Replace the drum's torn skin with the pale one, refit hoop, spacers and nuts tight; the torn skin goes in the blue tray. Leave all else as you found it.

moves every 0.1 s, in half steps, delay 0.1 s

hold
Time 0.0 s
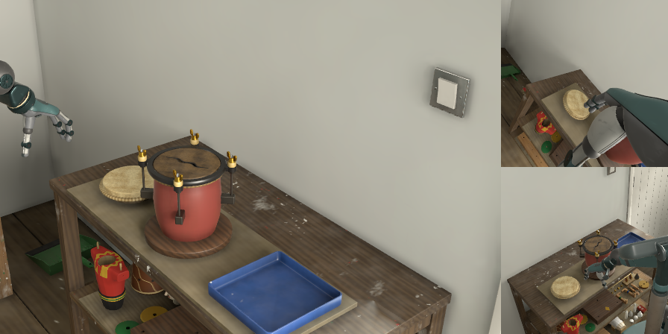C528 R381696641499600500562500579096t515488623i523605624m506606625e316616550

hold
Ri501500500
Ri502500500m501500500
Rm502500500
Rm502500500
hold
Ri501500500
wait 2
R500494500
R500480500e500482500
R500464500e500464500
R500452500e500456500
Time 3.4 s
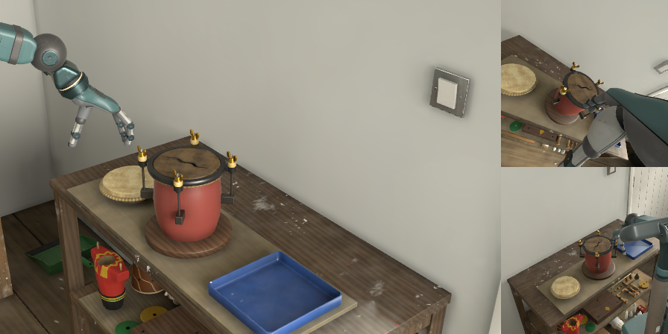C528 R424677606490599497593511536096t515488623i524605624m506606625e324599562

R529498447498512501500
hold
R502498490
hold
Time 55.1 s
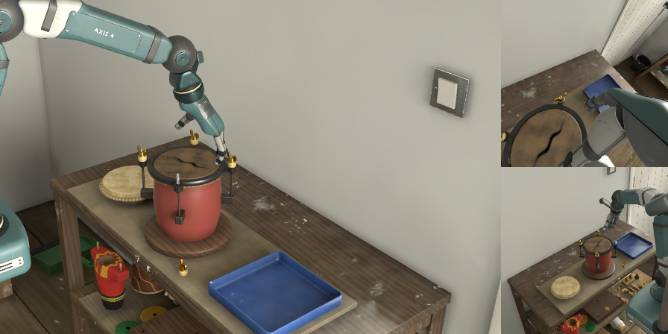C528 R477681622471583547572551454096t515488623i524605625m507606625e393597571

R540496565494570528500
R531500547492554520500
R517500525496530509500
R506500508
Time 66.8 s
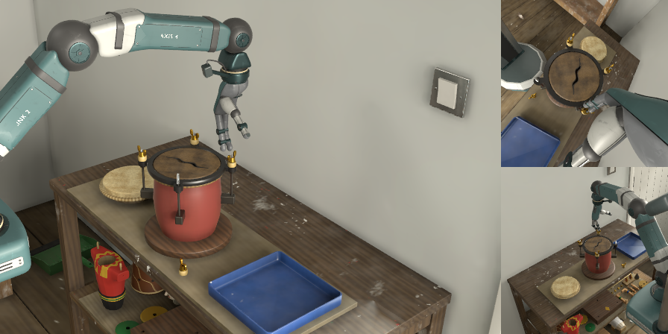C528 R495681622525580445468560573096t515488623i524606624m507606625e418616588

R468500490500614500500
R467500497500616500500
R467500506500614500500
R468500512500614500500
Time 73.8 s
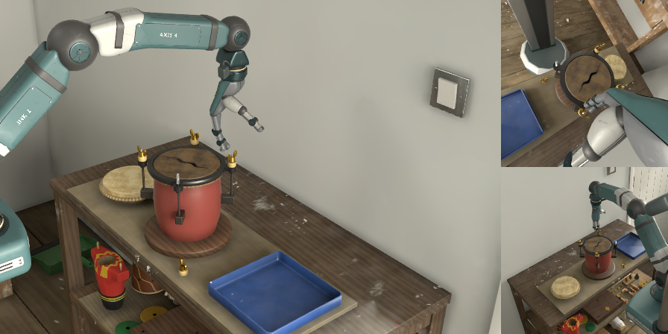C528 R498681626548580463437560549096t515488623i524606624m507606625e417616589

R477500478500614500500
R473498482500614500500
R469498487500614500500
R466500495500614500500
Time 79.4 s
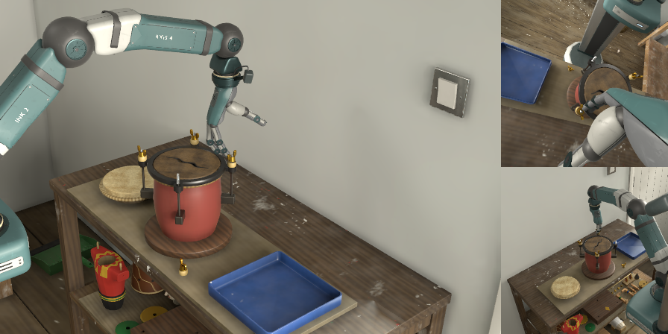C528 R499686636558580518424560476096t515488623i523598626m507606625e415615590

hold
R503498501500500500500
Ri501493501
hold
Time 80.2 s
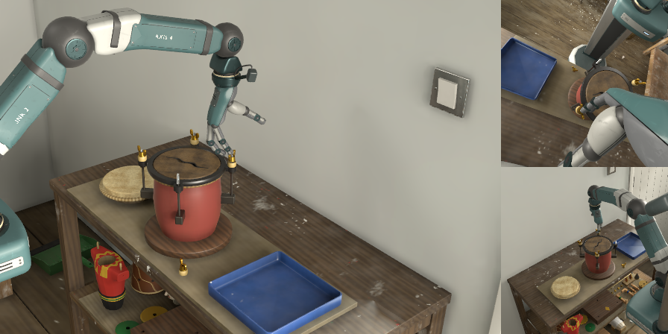C528 R499686636557580521425560472095t515488623i523590628m507606625e415615590

Ri501504499
Ri501512497
Ri501513498
Ri501515497
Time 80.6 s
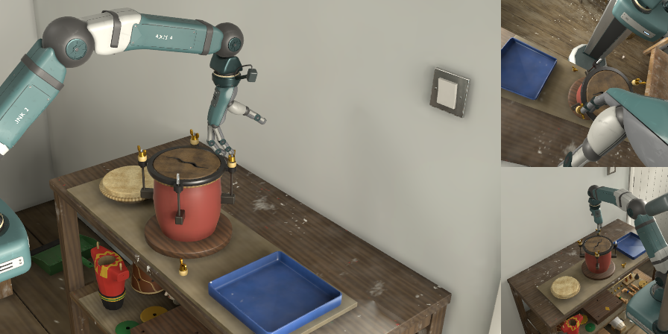C528 R499685636557580521425561473096t515487623i523590627m507606625e415615590

R496494493500524500500i501515496
R499480485500560500500i502516494
R499474476499588503500i502515495
R503482471499604503500i500503499
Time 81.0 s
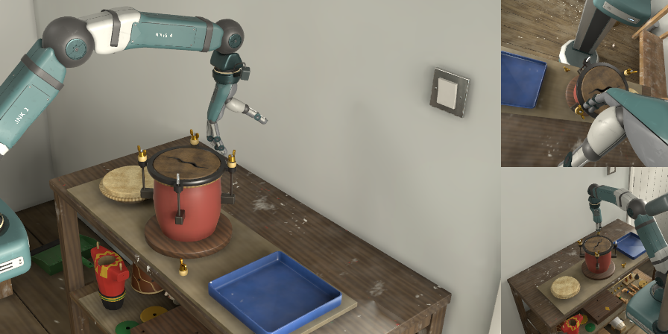C528 R499683634560579509421561489096t515487623i524604624m507606625e415615590

R500492469500612500500i500498502
R493496468500614500500
R485498470500614500500
R480502474500614500500
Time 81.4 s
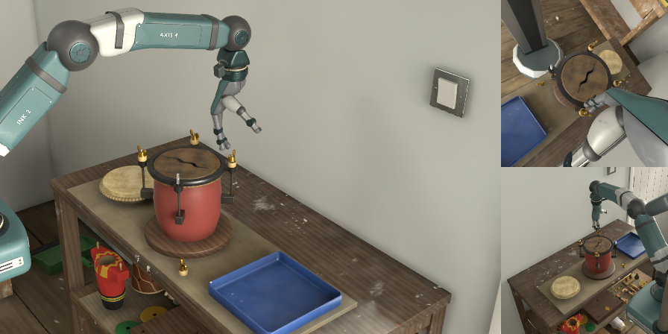C528 R498681625543580458443560556096t515487623i524607624m507606625e418616589

R477500481500612500500
R472498485500612500500
R469500491500614500500
R465500498500614500500
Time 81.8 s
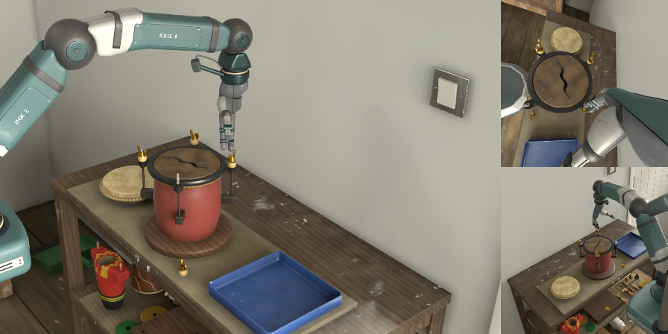C528 R490681620497580440504560580096t515488623i524606624m507606625e417615587

R467500506500614500500
R470500511500614500500
R473500518500614500500
R476500523500614500500
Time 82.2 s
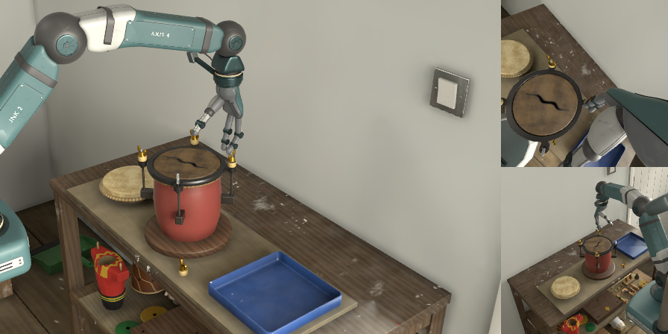C528 R482681623452580463563560549096t515488623i524606624m507606625e414611584

R481498530500612500500
R487500531500612500500
R497500533500614500500
R503500532500614500500
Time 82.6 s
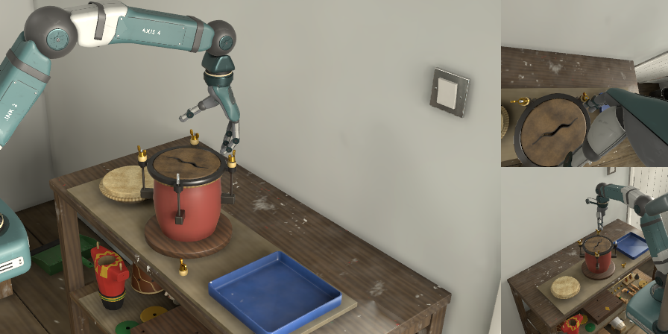C528 R478681630440580505579560494096t515488623i524606624m507606625e410608583

R509498531500614500500
R515500530500614500500
R522500525500614500500
R526500520500614500500
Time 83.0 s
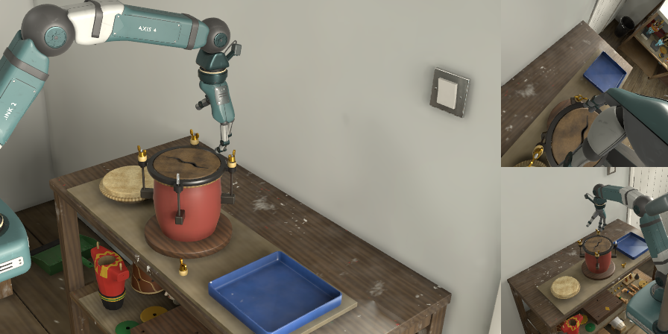C528 R481681639469580552540560431096t515488623i524606624m507606625e408607584

R530502514502612499500
R531508509500612500500
R531516500500608500500
R529526494500598500500
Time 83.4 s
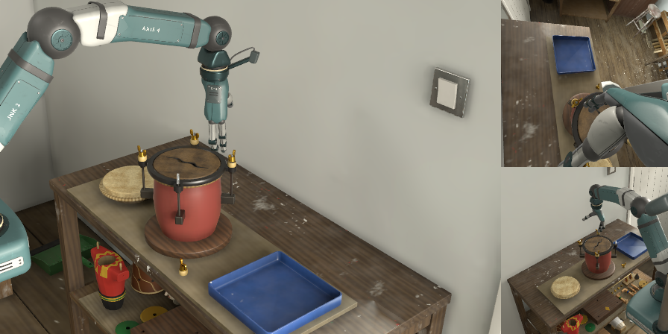C528 R490682642518580557475560424096t515488623i524606624m507606625e410609587

R520522494500570500500
R510512497500532500500
hold
hold
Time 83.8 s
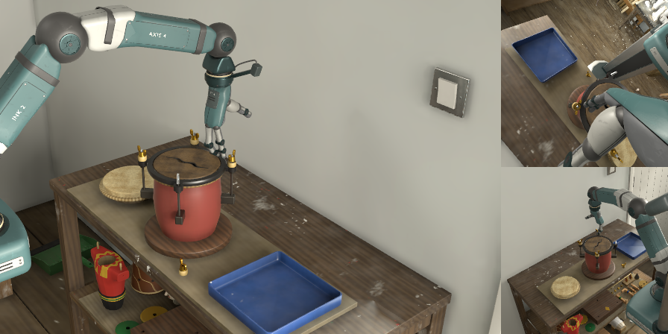C528 R494686641540580545447560440096t515488623i524606624m507606625e412612589

hold
hold
R495500496500454500500
R489500492500410500500
R486498489500392500500
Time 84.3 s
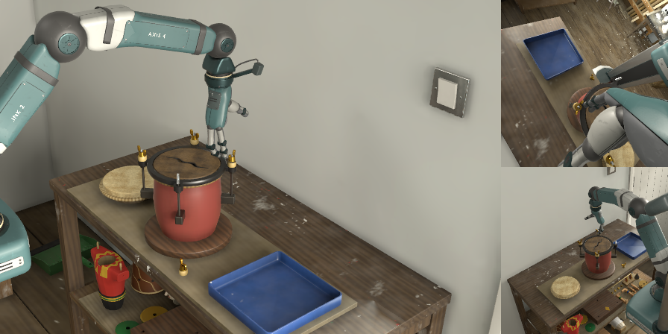C528 R493686641528580553462560430096t515488623i524606624m507606625e412612588

R484498490500390500500
R485500488500390500500i501500500
R488500486500390500500
R492500484500390500500
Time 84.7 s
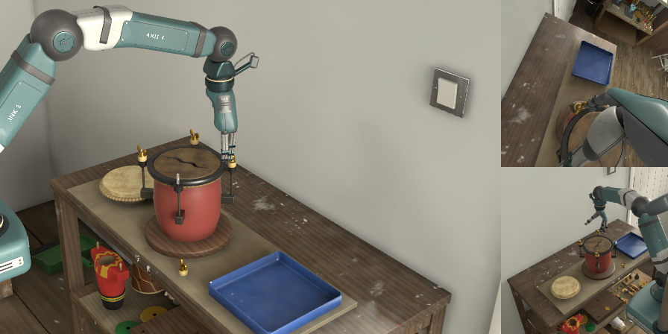C528 R488686638481580557525560424096t515488623i523606624m507606625e411610585

R495500485502388499500
R498500483502388499500
R500500482500388500500i502498501
R503500485500390500500
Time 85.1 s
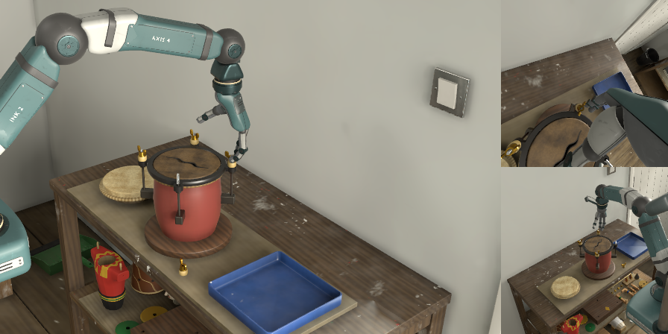C528 R485685633445580525573560467096t515488623i523607624m507606625e414611585

R506500486500388500500i503497501
R509500487500388500500
R510500488500388500500i503496501
R512500492500388500500
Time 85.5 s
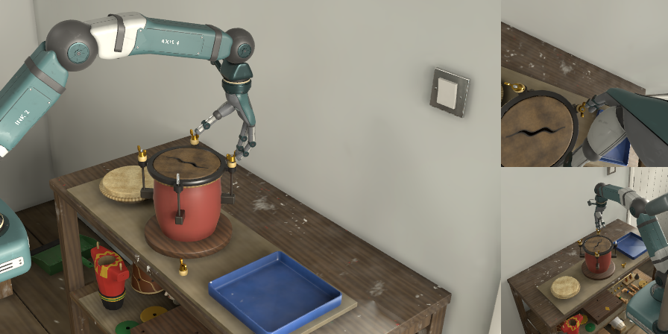C528 R487685628445580476573560532096t515488623i523607624m507606625e418615586

R514500493500388500500
R516500496500390500500
R516500501500390500500
R513500504500388500500
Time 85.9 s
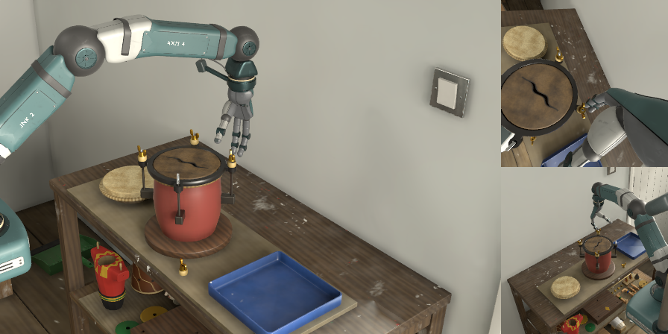C528 R493686625480580443527560575096t515488623i524605624m507606625e421619588

R513498507498388501500
R512498510498388501500
R514500513500390500500i499501500
R511500517500390500500i498502500
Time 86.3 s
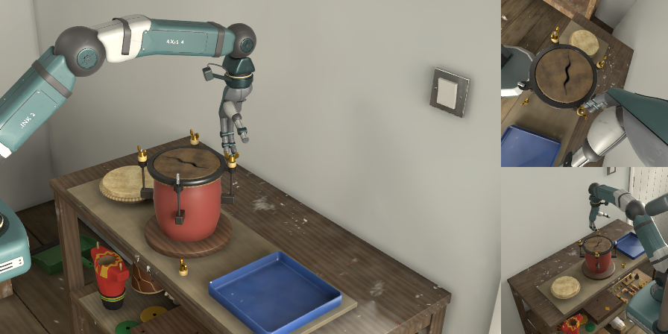C528 R497685627529580447462560570096t515488623i526604625m507606625e420620591

R506500517500390500500
R502500517500390500500
R500500518500390500500
R497498517500390500500
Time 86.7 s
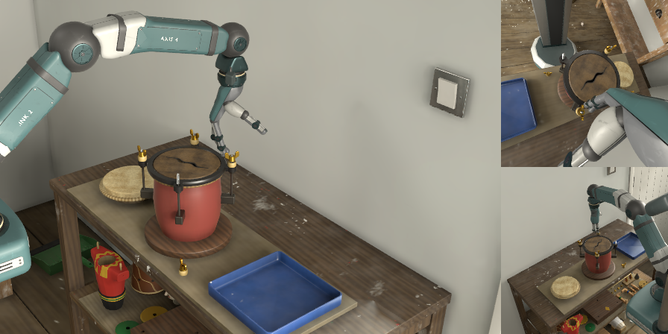C528 R500685632559580485423560520096t515488623i524605624m507606625e418617591

R495500516500396500500
R495500512500434500500
hold
R500500500
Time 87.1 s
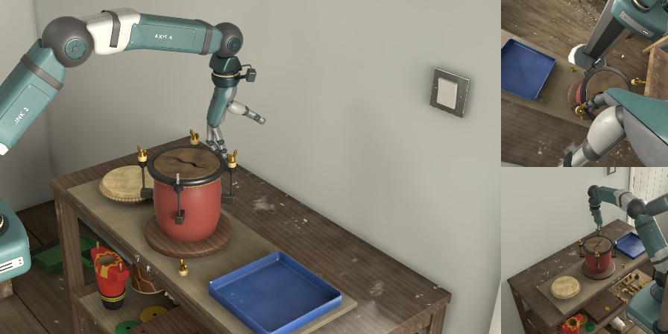C528 R499685636557580521425560473096t515488623i524605624m507606625e415615590

hold
hold
hold
hold
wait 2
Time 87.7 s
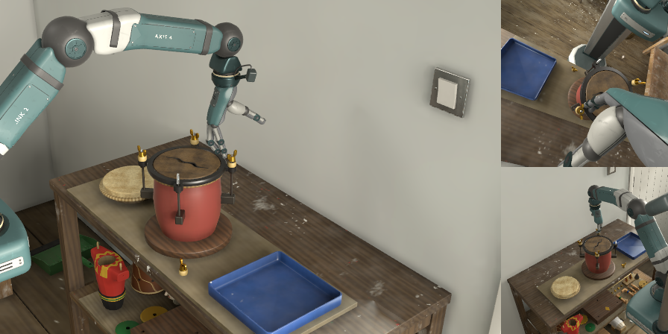C528 R499685636557580521425560473096t515488623i524605624m507606625e415615590

hold
R501486493500536500500
R502472481500576500500
R502476474500600500500
R502488470500608500500
